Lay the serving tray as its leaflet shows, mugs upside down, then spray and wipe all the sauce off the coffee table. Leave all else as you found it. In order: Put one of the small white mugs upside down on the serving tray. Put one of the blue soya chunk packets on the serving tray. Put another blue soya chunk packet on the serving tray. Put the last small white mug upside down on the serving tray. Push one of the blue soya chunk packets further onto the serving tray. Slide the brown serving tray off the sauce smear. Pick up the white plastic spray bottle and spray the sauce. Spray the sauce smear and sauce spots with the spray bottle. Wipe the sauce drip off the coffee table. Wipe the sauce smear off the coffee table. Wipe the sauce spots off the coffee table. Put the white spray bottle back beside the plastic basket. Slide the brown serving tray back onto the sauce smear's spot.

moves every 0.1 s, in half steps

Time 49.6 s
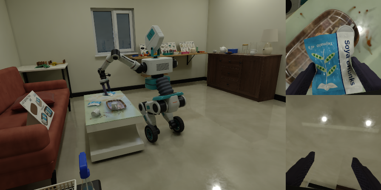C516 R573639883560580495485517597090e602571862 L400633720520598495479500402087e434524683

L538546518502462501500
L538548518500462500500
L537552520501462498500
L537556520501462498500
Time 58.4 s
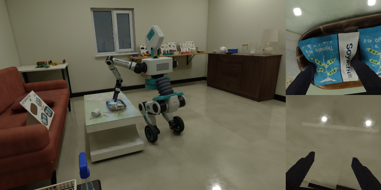C516 R573640883560580495485517597090e602571862 L405667755468594488534499406088e412541725

hold
hold
hold
hold
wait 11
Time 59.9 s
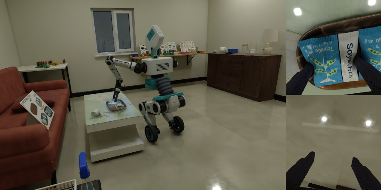C516 R573639883560580495485517597090e602571862 L405668756468594488534500406102e412541725

hold
hold
hold
hold
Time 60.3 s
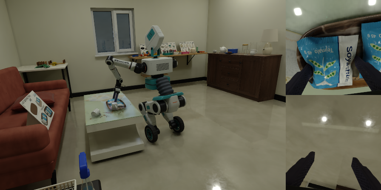C516 R573639883560580495485517597090e602571862 L405668756468594488534500406102e412541725

hold
hold
hold
hold
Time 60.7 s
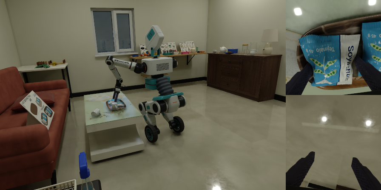C516 R573639883560580495485517597090e602571862 L405668756468594488534500406102e412541725

hold
hold
hold
hold
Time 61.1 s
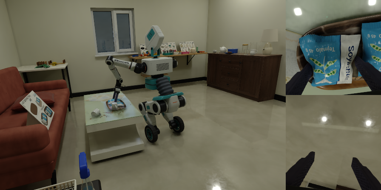C516 R573639883560580495485517597090e602571862 L405668756468594488534500406102e412541725

hold
hold
hold
hold
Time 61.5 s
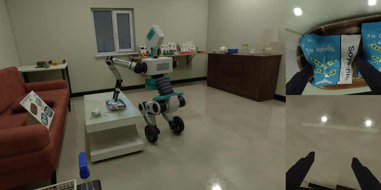C516 R573639883560580495485517597090e602571862 L405668756468594488534500406102e412541725

hold
hold
hold
hold
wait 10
